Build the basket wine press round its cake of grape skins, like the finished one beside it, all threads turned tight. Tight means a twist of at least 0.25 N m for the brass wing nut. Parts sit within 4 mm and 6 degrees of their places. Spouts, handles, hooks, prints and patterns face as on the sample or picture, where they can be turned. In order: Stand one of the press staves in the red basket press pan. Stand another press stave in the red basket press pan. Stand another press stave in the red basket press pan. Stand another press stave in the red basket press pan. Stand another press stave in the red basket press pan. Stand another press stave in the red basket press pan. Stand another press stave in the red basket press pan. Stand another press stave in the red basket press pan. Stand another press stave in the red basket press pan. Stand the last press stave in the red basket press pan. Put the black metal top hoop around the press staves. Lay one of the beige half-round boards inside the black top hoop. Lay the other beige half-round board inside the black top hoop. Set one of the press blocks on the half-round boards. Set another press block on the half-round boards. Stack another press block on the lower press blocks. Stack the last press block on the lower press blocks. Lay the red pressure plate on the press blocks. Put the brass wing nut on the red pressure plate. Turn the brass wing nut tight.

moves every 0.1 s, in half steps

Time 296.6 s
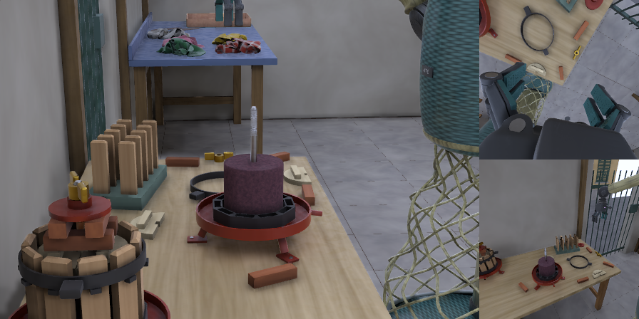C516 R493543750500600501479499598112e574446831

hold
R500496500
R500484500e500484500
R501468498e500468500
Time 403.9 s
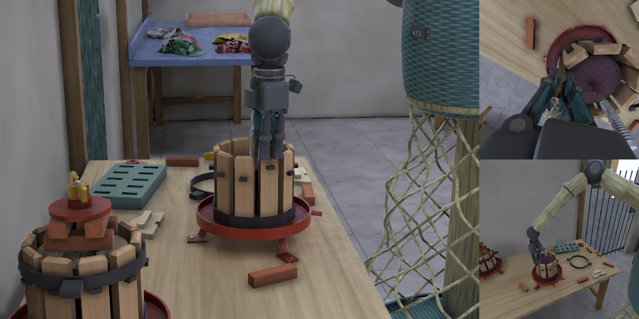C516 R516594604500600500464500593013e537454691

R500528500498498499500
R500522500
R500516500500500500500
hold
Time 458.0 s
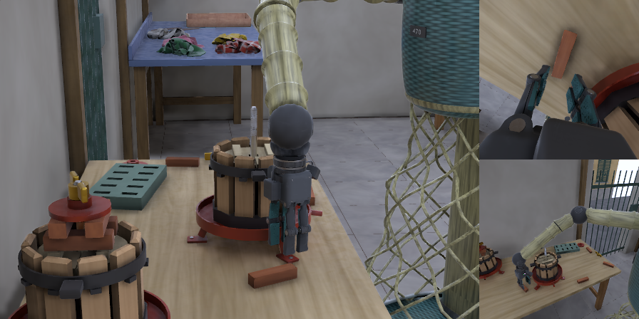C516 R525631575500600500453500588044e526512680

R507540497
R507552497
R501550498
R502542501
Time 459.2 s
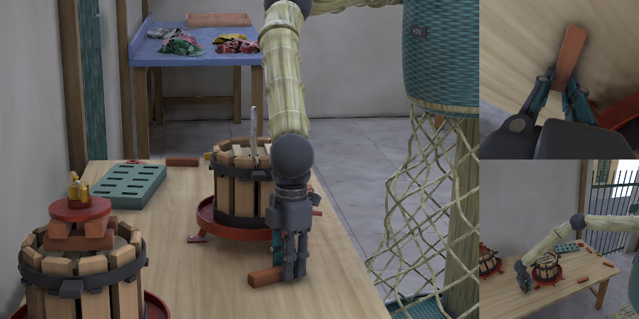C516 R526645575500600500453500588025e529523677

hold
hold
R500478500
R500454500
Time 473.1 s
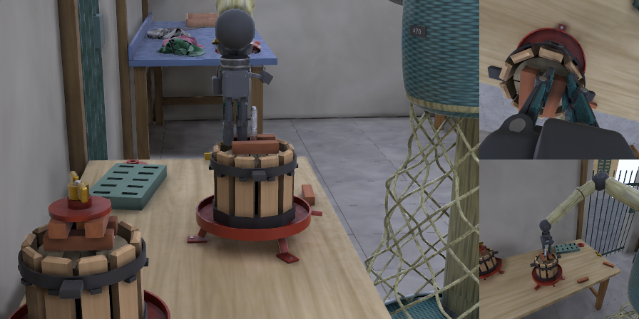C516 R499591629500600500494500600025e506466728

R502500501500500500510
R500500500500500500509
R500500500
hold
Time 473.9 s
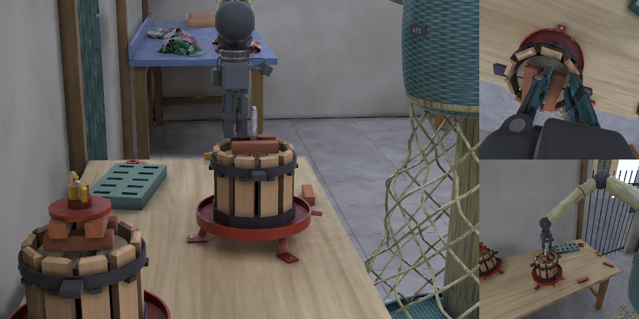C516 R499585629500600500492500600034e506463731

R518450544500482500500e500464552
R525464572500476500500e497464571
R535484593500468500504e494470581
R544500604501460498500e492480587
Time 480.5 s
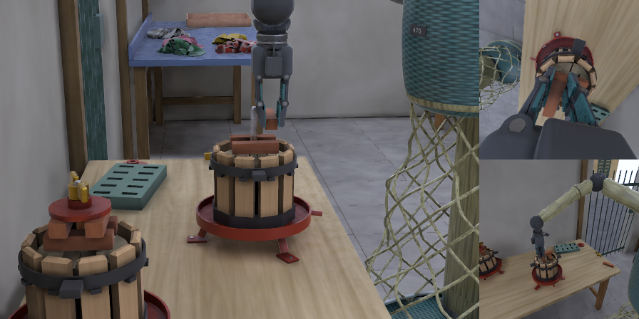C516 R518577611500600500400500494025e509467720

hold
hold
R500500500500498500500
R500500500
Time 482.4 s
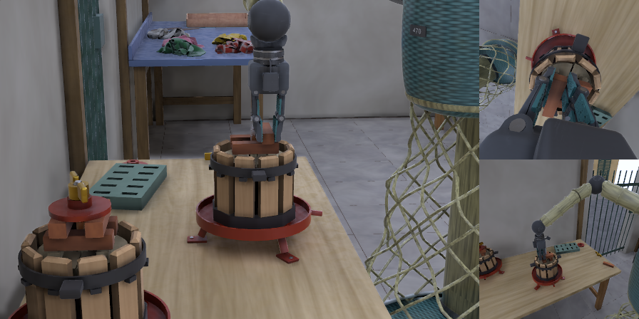C516 R516585613500600500400500493025e507471720

R501500498500500500509
hold
R500500500
R500492500
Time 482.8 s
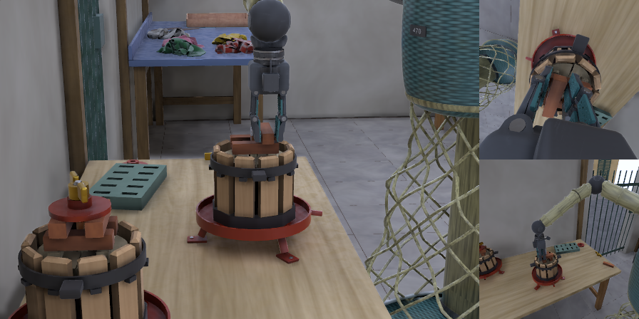C516 R516585613500600500400500493034e507471720

R502472501
R502446504500502500500
R501422508500506500500e507458525
R500410517500508500500e507452535
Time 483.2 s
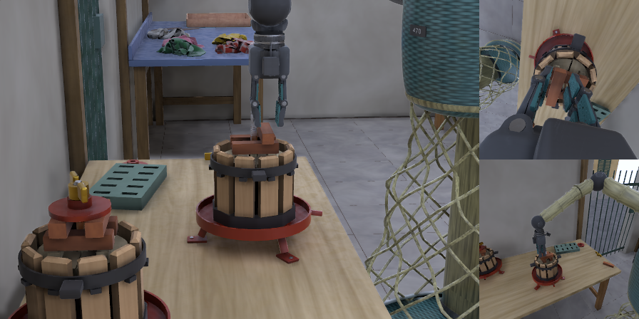C516 R516575614500600499400500495034e508465723

R499418529500510500500e506452541
R503436541500510500500e503456548
R503456558501510498500e499462558
R502476574501510498503e496468568
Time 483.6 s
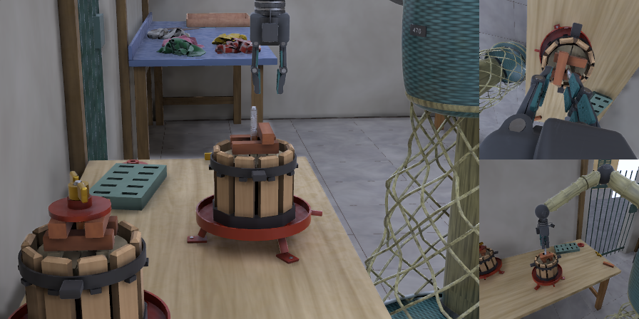C516 R517560623500600499400500503034e509455734

R502500587501512498500e493476573
R504522596500516500504e490484574
R502542604502518501500e489490575
R502552612501520498500e490494576
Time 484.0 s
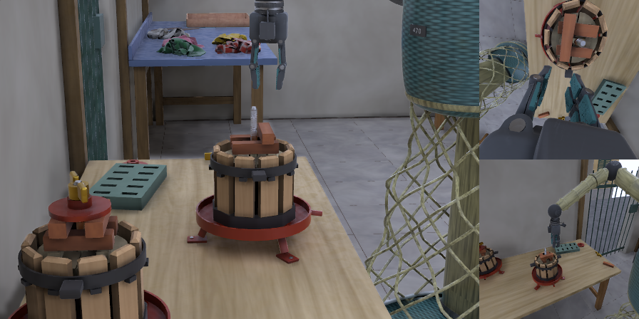C516 R517564643499600499401499514038e507450751

R504558616501522498500e492498575
R505558618501524498500e492500577
R503558617501526498500e494502579
R503560617502526501504e497504574
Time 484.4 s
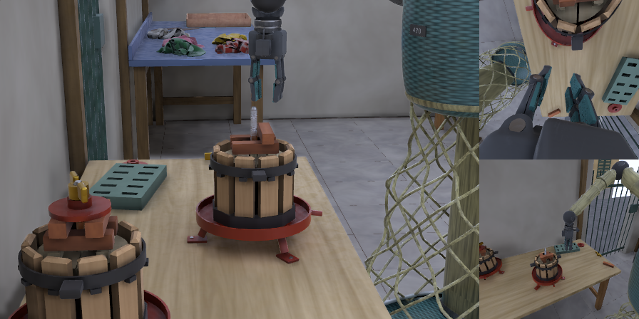C516 R517577669500600499405500531038e506450768

R503560617502524501500e498506572
R503558617501524498500e499508575
R505558618501526498500e499512575
R506560617503526500500e499518575
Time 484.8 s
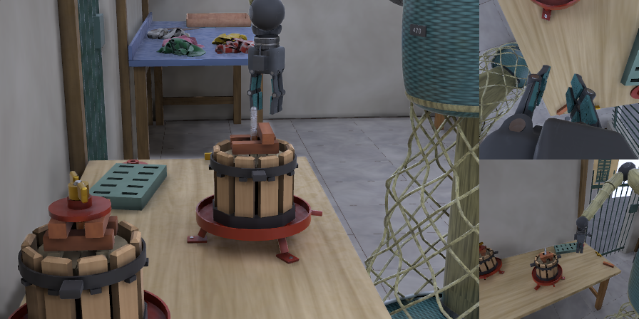C516 R518590695500600499413501549042e505452785

R504560616502526501500e502522577
R503560617502524501500e503526583
R505558618500524500500e506532589
R505558618501522498500e509538595
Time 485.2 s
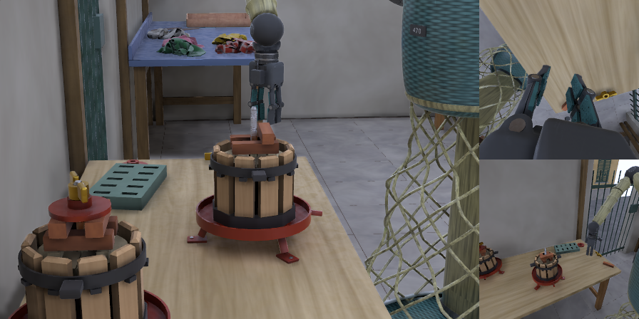C516 R519603720500600499424501564042e506458804

R503558617503522500500e514542598
R503560617502520501500e520546600
R503562617502518501500e525550603
R504562613502516501500e530552599
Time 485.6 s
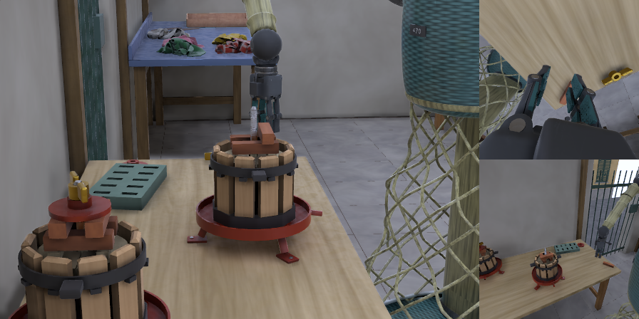C516 R519616746500600499434501575042e510469827

R503564607503516500500e532554593
R503562590503512500500
R502552560502508501500
R500536532502504501500
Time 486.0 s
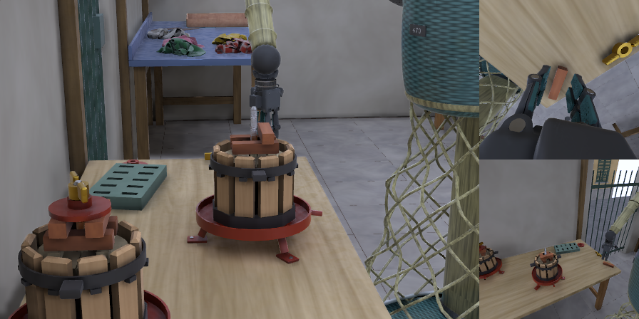C516 R520629765500600499441501581042e516480843

R499516512
hold
hold
R500516497
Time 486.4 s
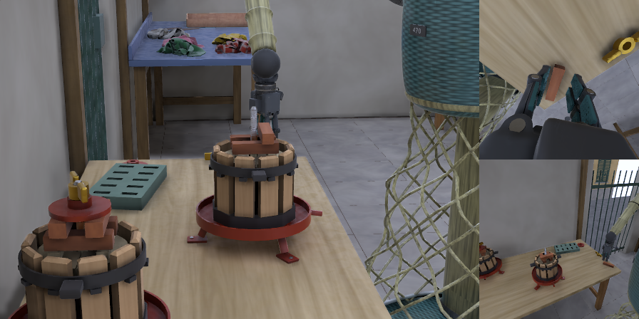C516 R520631766500600500442500581042e516481844

R499536494
R501546496
R500544497
R502536501
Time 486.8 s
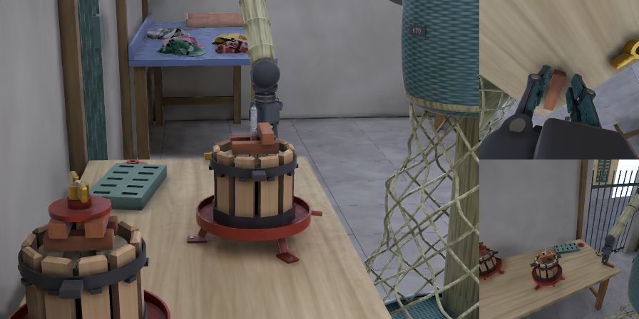C516 R520640766500600500442500581042e512488840

R500526500
R501514498
hold
hold
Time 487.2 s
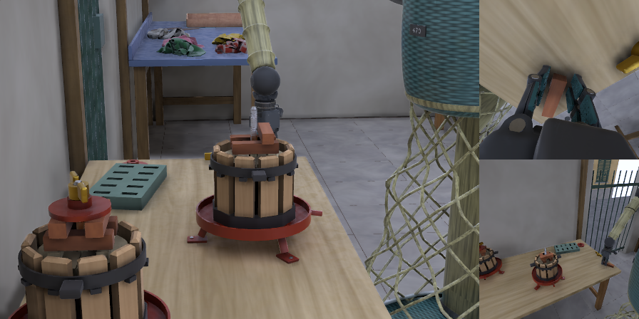C516 R520644766500600500442500581042e510491839

R500498500500500500460
R500498500500500500460
R501498498500500500460
R501500498500500500471
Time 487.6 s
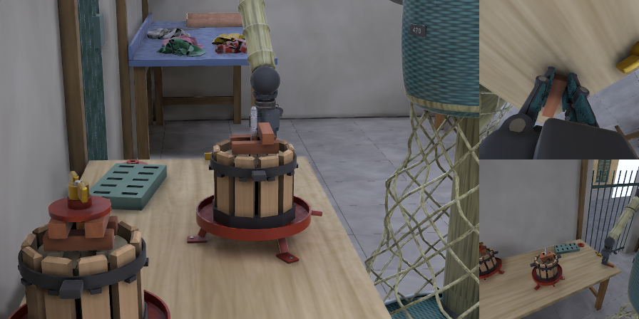C516 R520644766500600500442500581025e510491839

hold
hold
R500480500
R499458494
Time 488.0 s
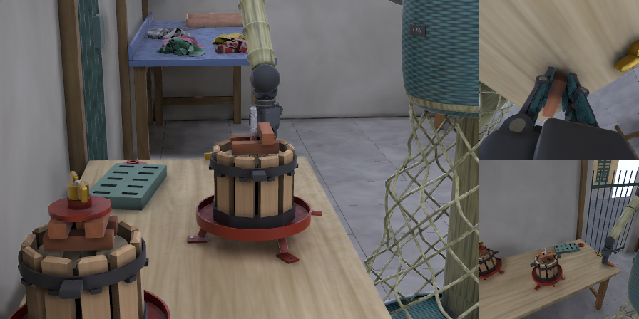C516 R520641766500600499442501581025e511490840

R499446477502498501500
R496442453502494501500
R492436424501490498500e479450439
R487434403501488498500
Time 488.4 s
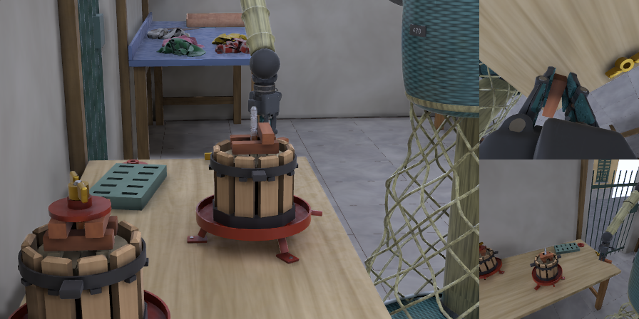C516 R518628754500600500438500578025e510480833

R487436393500484500500
R488436389500482500500
R487438386498482499500e480450403
R486440388498480499500e486458412
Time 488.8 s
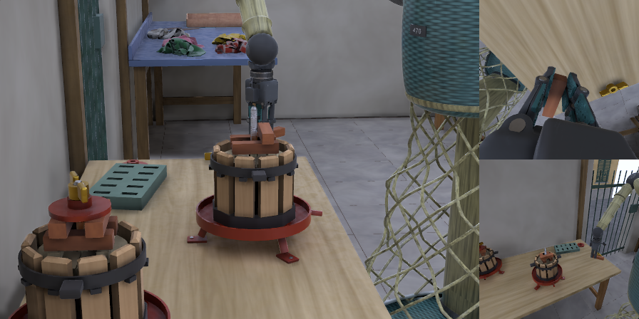C516 R516614730500600501428500569025e504468811

R487440390497478500500e493462417
R488440389499478502500e495464421
R488440389500478500500e497468420
R489440387498476499500e500474424
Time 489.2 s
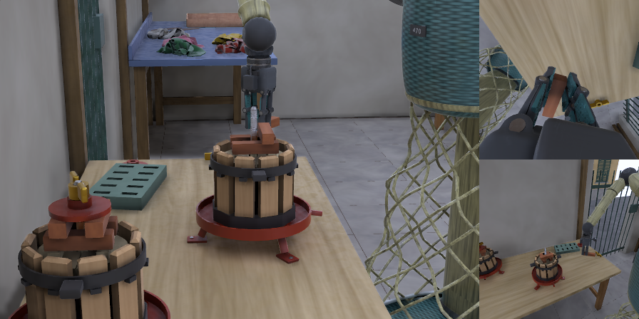C516 R513602706500600501417499556025e503459792

R488440389498476499500e499480431
R485440389500476500500e499486431
R485440389500476500500e500488434
R488440389497476500500e502492435
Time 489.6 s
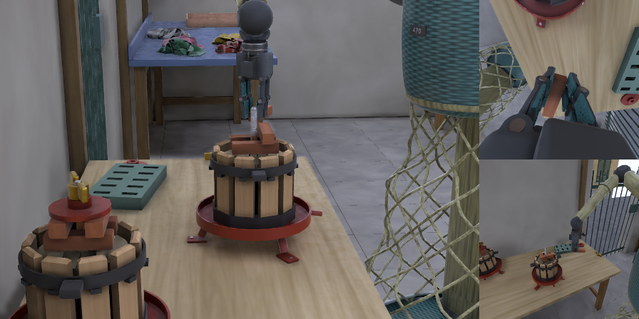C516 R510589681500600501408500540025e503456777

R488440389497476500500e502494438
R487442390500476500500e503498433
R487442390500476500500e504500432
R488440389499476502500e505502430
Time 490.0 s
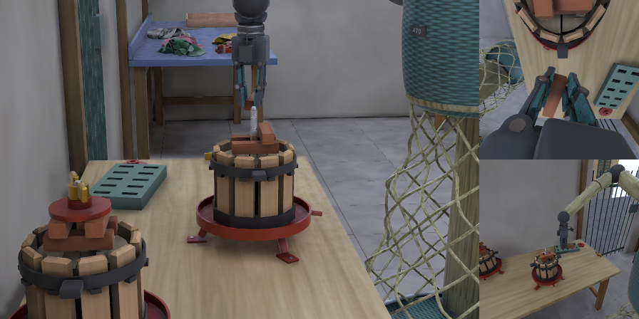C516 R507576657500600501403500522025e503455762

R488440389499478502500e506502429
R488442389497480500500e508504425
R487446390498480499500e510510424
R487454393500482500500e512512423
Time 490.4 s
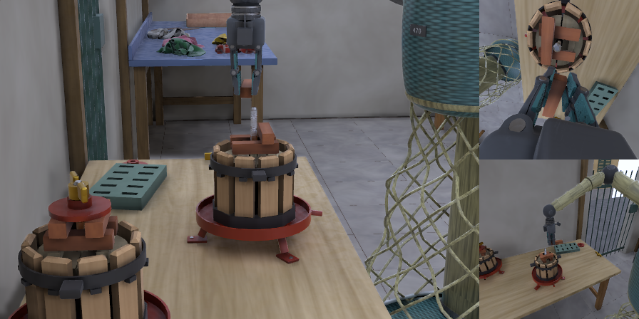C516 R505564633501600500400501507025e505456746

R489468402499486502500e511518425
R492486414499488502500
R491510430499490502500
R491530443499492502500
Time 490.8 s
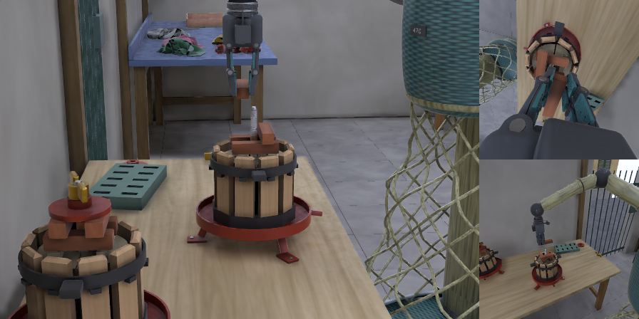C516 R503562616500600501400500498025e508461730

R494554459499492502500e497544456
R497570473499492502500e491550467
R498568486
R498550496499498502500
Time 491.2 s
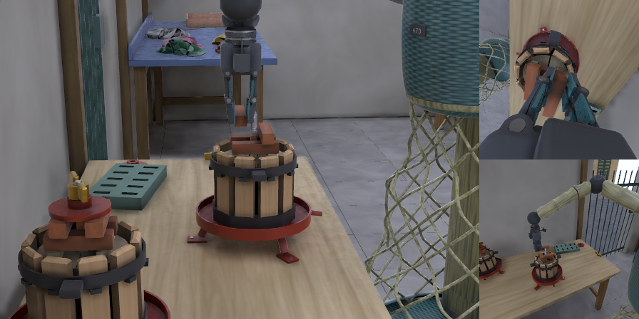C516 R502576610500600500400500494025e507470722

R502526501
hold
hold
hold
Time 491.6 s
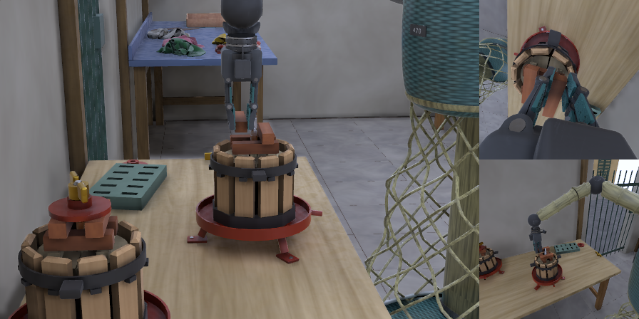C516 R502578610499600500400499493025e507471721

R504510508
R508522513
R506528512498500499500
R504526505
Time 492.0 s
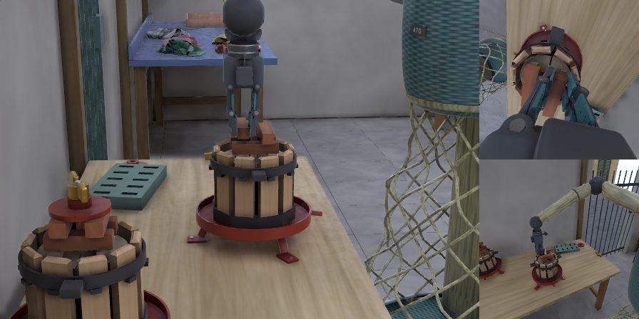C516 R503583612500600499400500493025e506472722

R502522501
R500518500e497514498
Re496512499
hold
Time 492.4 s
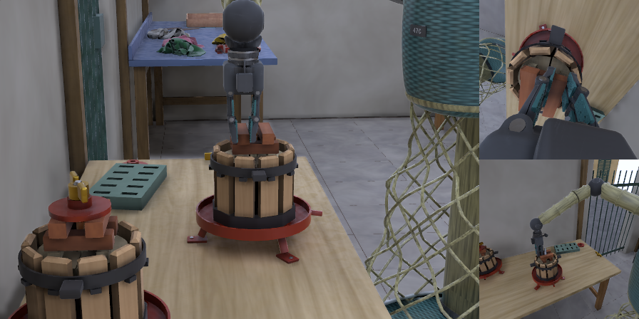C516 R503585612500600499400500493025e505475721

hold
hold
R500500500
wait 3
R500500500500500500510
R500500500500500500509
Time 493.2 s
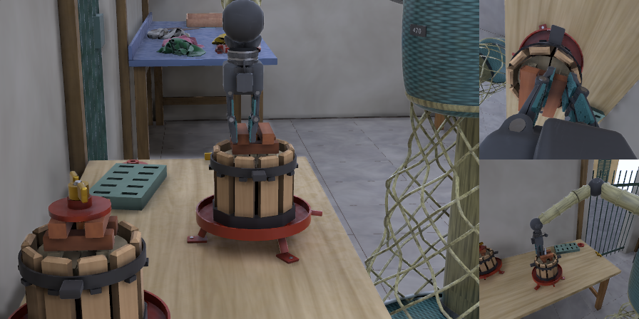C516 R503585612500600499400500493026e505475722

hold
hold
R503492500
R502472501
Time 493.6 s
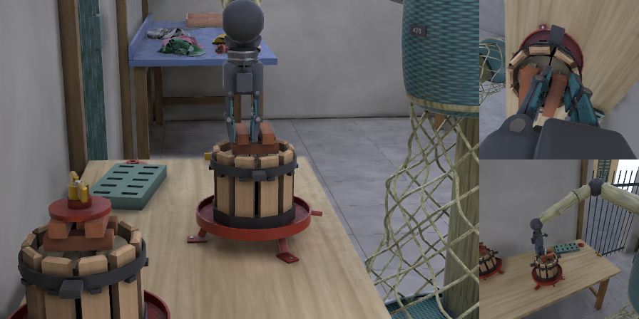C516 R503585612500600499400500493034e505474722

R502446501
R502418501e507460517
R498404506500500500503e507456525
R489414519501500498503e503460534
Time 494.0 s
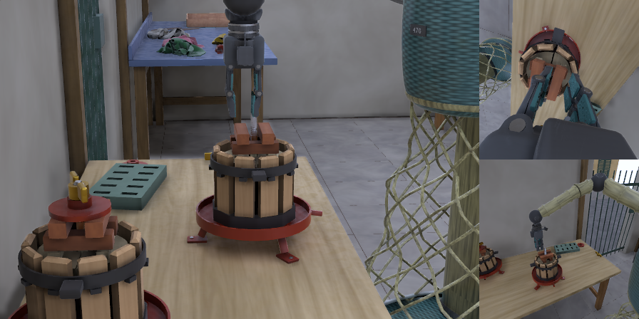C516 R503569613500600499400500493036e507466726

R480440535e497470542
R469474554e488484555
R458506573500500500504e480496567
R450530589e475508578
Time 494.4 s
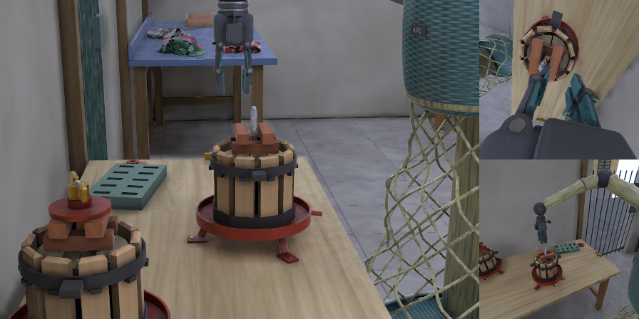C516 R497562624500600500400500493041e505462737

R445544599e473516584
R442550603502498501500e475520585
R442550603502498501505e477520584
R442550603e480522584
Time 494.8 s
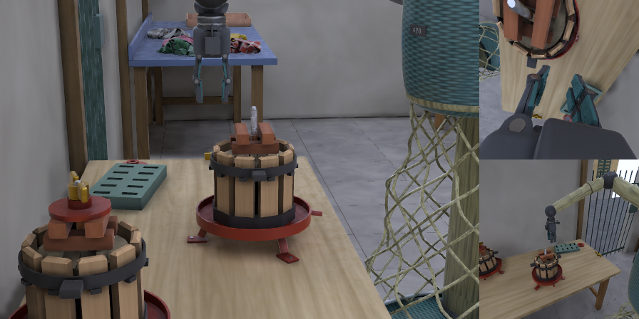C516 R484572646500600500400500492046e499466756

R445548603500500500503e484524582
R443550602e487526581
R443548602e490528581
R443548602e492528577
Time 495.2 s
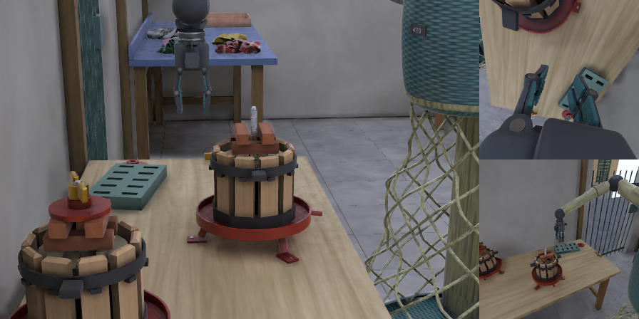C516 R472583668500600499400500492049e496471774

R443548602502498501505e494532574
R445548603e499528575
R444550605e501530572
R442548603e502532570
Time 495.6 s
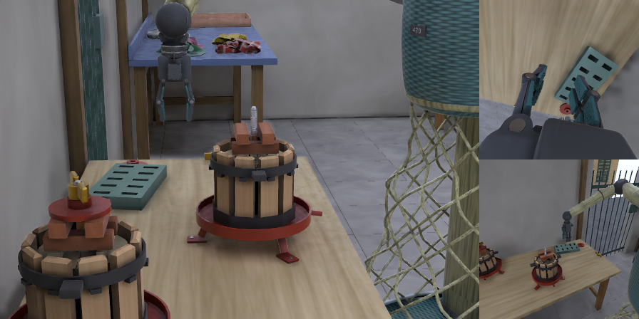C516 R459594691500600499400500491054e495478791

R443548602e503534566
R443548602e505534562
R445550603e506536558
R445548603e507536556
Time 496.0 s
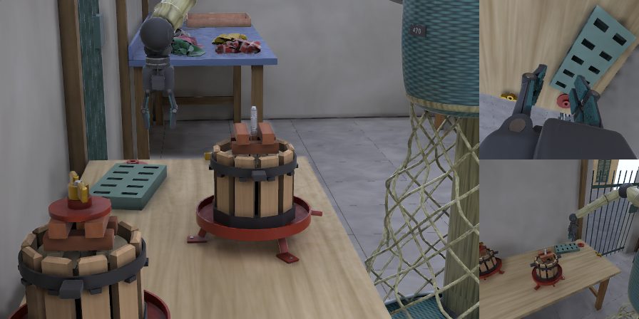C516 R446605713500600500400500491054e496486805

R443546602500498500500e508536552
R444548605e508536547
R444548605502500501500e509536543
R446548601e508536537
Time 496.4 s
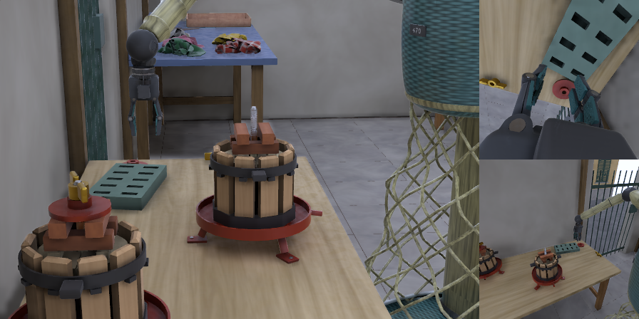C516 R434615736501600500400501490054e498494816

R445550599e505540531
R448552591e504542525
R459550576
R474544548
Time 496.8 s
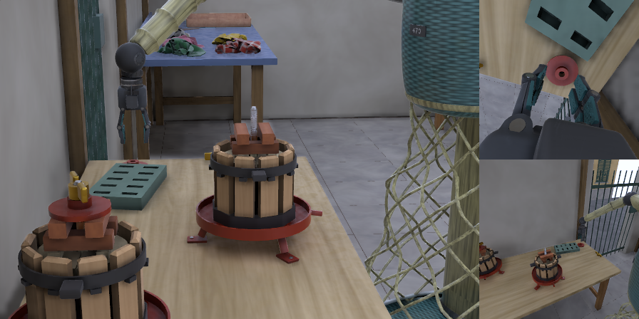C516 R423626755501600500400501491054e499503821

R489532522
R497516505
hold
hold
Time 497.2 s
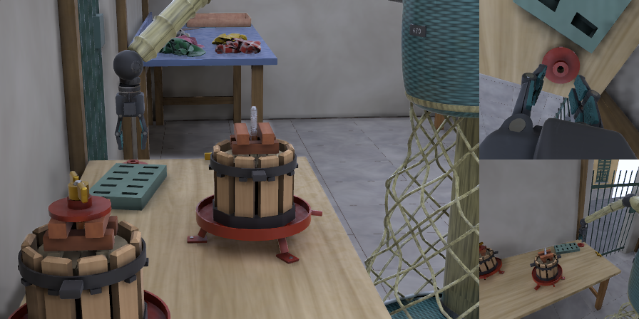C516 R421631758500600500400500491054e499505821

hold
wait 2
R502496497
hold
R501498498
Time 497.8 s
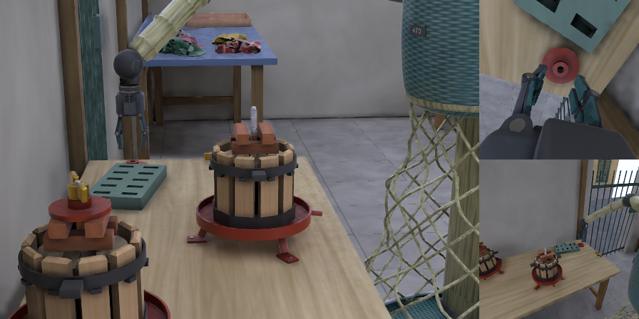C516 R421631758500600500400500491054e499505821

hold
hold
R501516491
R501536484
R502548487e491530481
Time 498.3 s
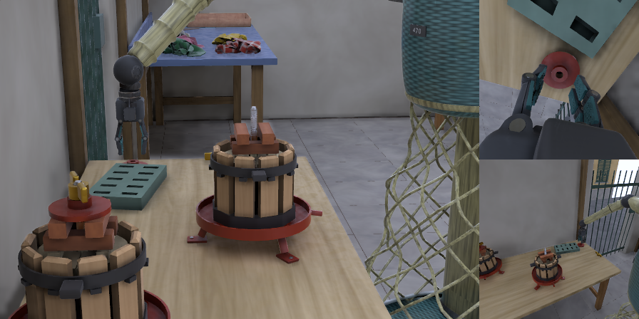C516 R421636756500600500400500491054e498507818

R502548494
R500540500
R501528498
R501514498
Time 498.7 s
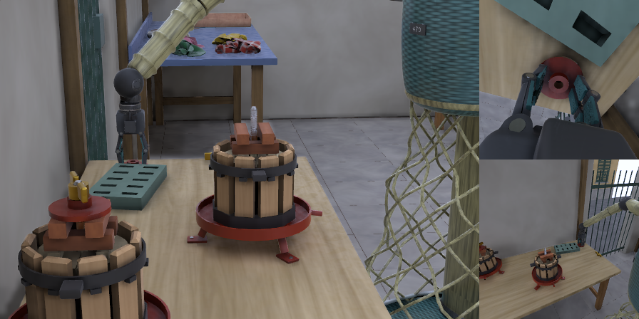C516 R421644756500600500400500491054e496512815

hold
hold
R501498498500498500460
R501500498500498500460
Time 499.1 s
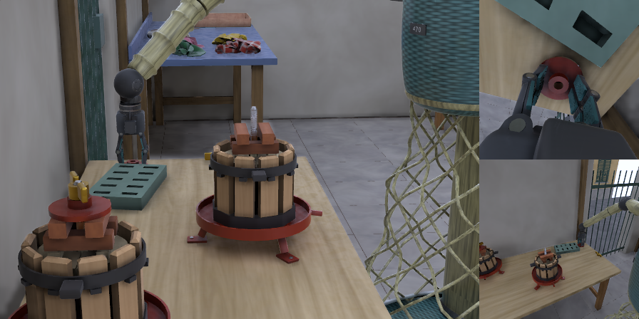C516 R421644756500600500401500490046e496513815

R501498498500500500460
R502498501500500500463
hold
hold
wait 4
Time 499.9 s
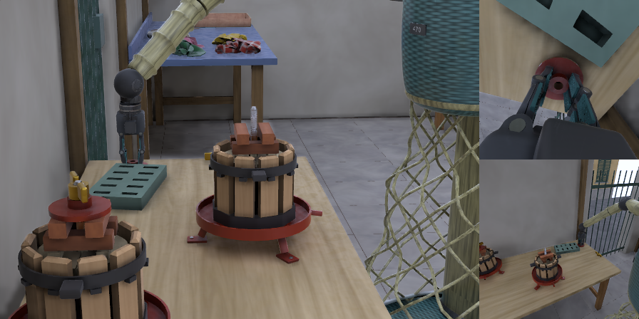C516 R421644756500600500401500490033e496513815

R501476498
R502452497
R506424487e511458522
R517408475e511454522
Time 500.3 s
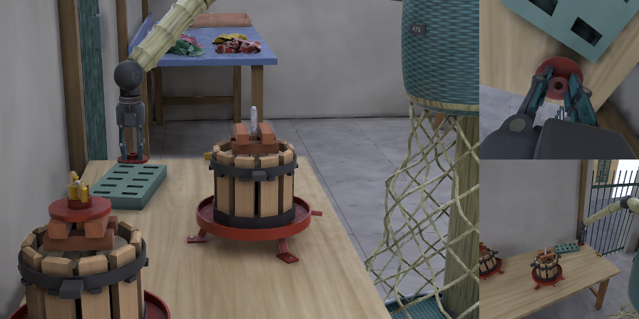C516 R421636755500600500401500490033e498508818

R527404458
R539412442
R550422425500502500500
R557428413e498458482
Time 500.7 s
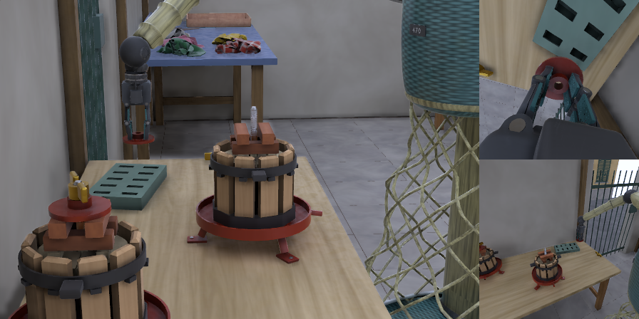C516 R429618744499600500400499491033e499496819

R561436403e497460473
R565444401e494462464
R566446400e492462455
R566446400e491464450
